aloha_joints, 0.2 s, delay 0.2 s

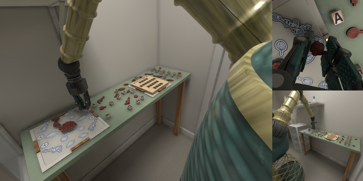R joints 139 -13 13 96 0 -41 60, 766 1 66, 3 -2 -100, -67 -74 0, 26. Torso joints 502. Base. Camera 158 164 453, 64 -58 -51, -70 -71 -8
[2.432, -0.231, 0.222, 1.669, -0.004, -0.713, 1.056, 0.23, 0.502, 0.000, 0.000, 0.000]

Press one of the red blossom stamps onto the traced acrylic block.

[2.400, -0.240, 0.215, 1.673, -0.002, -0.678, 1.057, 0.00, 0.502, 0.000, 0.000, 0.000]
